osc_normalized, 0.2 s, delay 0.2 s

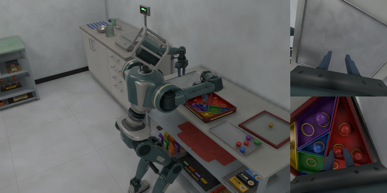R 509 -36 49, 1 -1 -100, 32 95 0, 28. L 519 280 132, 1 0 -100, 98 20 1, 43. Base. Camera -672 -1299 1118, 40 76 -52, 87 -49 -5

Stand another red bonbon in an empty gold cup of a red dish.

[0.001, -0.001, -0.024, 0.000, 0.000, 0.000, 0.54, 0.000, 0.000, 0.000, 0.000, 0.000, 0.000, 0.22, 0.000, 0.000, 0.000]
